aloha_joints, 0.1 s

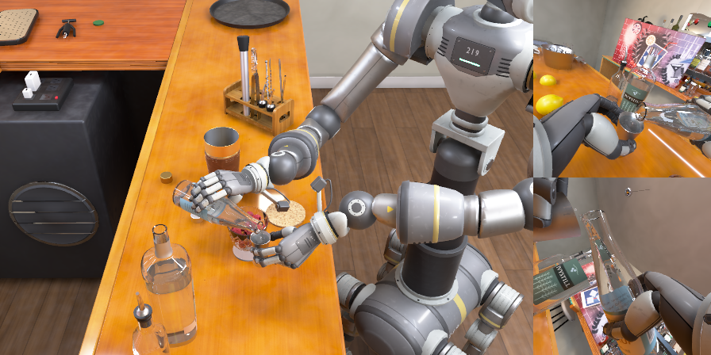R joints 29 22 -26 89 -43 -33 50, 708 -220 185, 82 -30 -48, 55 19 81, 42, tips 15 9 104, 17 66 105, 4 63 107, -11 66 102, -23 64 92. L joints 73 20 -89 77 26 -31 129, 676 -86 157, 22 -82 -53, -96 -28 5, 25, tips 13 -20 104, 20 -58 105, 5 -57 105, -8 -35 48, -18 -34 44. Torso joints 413. Camera 1188 441 923, -55 -55 -63, -71 71 0
[1.267, 0.346, -1.548, 1.350, 0.448, -0.535, 2.246, 0.31, 0.013, -0.020, 0.104, 0.020, -0.058, 0.105, 0.005, -0.057, 0.105, -0.008, -0.035, 0.048, -0.018, -0.034, 0.044, 0.513, 0.386, -0.452, 1.559, -0.753, -0.580, 0.870, 0.53, 0.015, 0.009, 0.104, 0.017, 0.066, 0.105, 0.004, 0.063, 0.107, -0.011, 0.066, 0.102, -0.023, 0.064, 0.092, 0.413]

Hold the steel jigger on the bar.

[1.266, 0.348, -1.547, 1.354, 0.446, -0.537, 2.247, 0.13, 0.014, -0.032, 0.102, 0.019, -0.052, 0.104, 0.005, -0.051, 0.103, -0.008, -0.034, 0.048, -0.018, -0.034, 0.044, 0.514, 0.389, -0.454, 1.565, -0.745, -0.586, 0.864, 0.35, 0.018, 0.057, 0.087, 0.017, 0.055, 0.105, 0.004, 0.042, 0.100, -0.010, 0.061, 0.101, -0.023, 0.062, 0.092, 0.413]
